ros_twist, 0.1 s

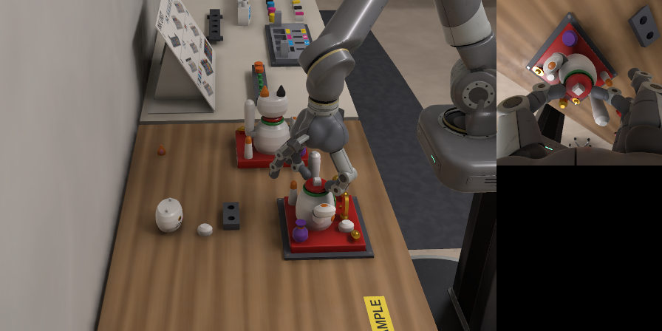R 457 228 119, 1 -2 -100, 69 -72 2, 42, tips 0 -35 158, 30 94 176, 0 30 161, -30 103 173. Base. Camera 647 1365 904, -3 -84 -54, -100 4 0

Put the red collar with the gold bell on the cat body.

twist: {linear: {x: 0.000, y: 0.002, z: 0.018}, angular: {x: 0.00, y: 0.00, z: 0.00}}
gripper: {position: 0.054}
thumb: {thumb_x: 0.000, thumb_y: -0.024, thumb_z: 0.050}
index: {index_x: 0.000, index_y: 0.099, index_z: -0.049}
middle: {middle_x: 0.000, middle_y: 0.056, middle_z: 0.070}
ring: {ring_x: 0.000, ring_y: 0.102, ring_z: -0.061}
cmd_vel: {linear: {x: 0.000, y: 0.000}, angular: {z: 0.00}}
